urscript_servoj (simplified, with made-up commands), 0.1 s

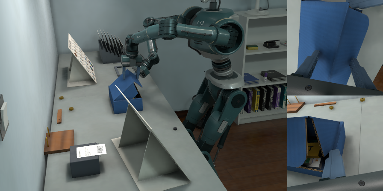R joints 81 46 -123 120 -9 -55 107, 487 -125 88, 81 29 -51, 33 -94 -1, 0. L joints 105 6 -116 81 103 -67 -20, 495 -12 154, 10 0 -99, -99 1 -10, 65. Torso joints 417. Base. Camera 768 1680 786, -18 -90 -40, -98 21 -4
right: servoj([1.4185, 0.8021, -2.1398, 2.1030, -0.1588, -0.9561, 1.8594])
right: rq_move(255)
left: servoj([1.8239, 0.1028, -2.0220, 1.4146, 1.8023, -1.1745, -0.3518])
left: rq_move(104)
set_torso([0.417])
set_base([0.000, 0.000, 0.0000])

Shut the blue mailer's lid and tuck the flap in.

right: servoj([1.4187, 0.7950, -2.1455, 2.0931, -0.1373, -0.9501, 1.8542])
left: servoj([1.8599, 0.0919, -2.0822, 1.4878, 1.7126, -1.0868, -0.2449])
left: rq_move(120)
set_torso([0.415])
set_base([0.000, 0.000, 0.0002])
